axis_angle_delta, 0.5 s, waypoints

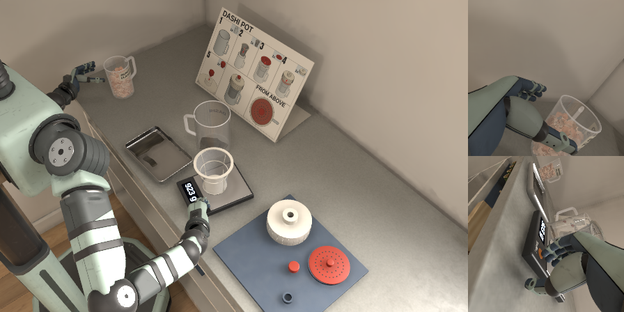R 294 -326 26, 45 4 -89, 53 79 31, 41, tips 12 13 105, 16 67 105, 3 66 105, -10 66 102. L 435 306 132, 93 -31 -18, -31 -95 0, 81, tips 12 11 103, 18 -89 104, 3 -90 106, -11 -90 102. Base. Camera -142 -815 1130, 47 40 -78, 65 -76 0

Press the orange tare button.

right position: 0.0 -0.1 1.9; rotation: -0.40 0.91 -0.12 1.1; gripper: 4.0; thumb: 0.0 -0.1 0.0; index: 0.3 -0.2 0.0; middle: 0.0 0.0 0.0; ring: 0.0 -0.1 0.0
left position: 0.2 -0.1 0.0; rotation: -0.06 1.00 0.07 0.1; thumb: 0.0 0.0 0.0; index: 0.0 0.0 0.0; middle: 0.0 0.0 0.0
base: 0.0 0.0 0.0
